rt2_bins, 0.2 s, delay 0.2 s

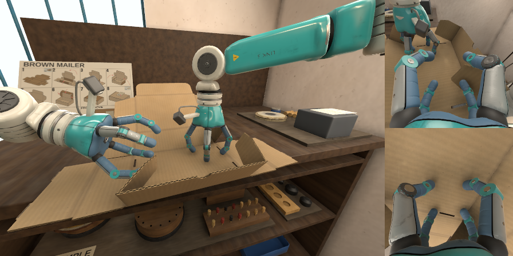R 502 -76 15, 0 -1 -100, 97 -22 1, 66, tips 0 -40 123, 39 0 123, 0 40 123, -40 0 123. L 408 58 75, 1 -94 -33, -70 -25 67, 66, tips 0 40 123, 40 0 124, 0 -39 123, -38 0 123. Base. Head -5 21. Camera 169 -7 204, 93 -7 -35, -8 -100 0

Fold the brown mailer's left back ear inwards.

0 128 128 128 128 128 128 121 128 128 128 129 128 129 128 128 128 128 128 128 133 165 126 127 128 141 123 128 128 128 128 128 128 128 128 128 128 128 128 128 128 128 128 128
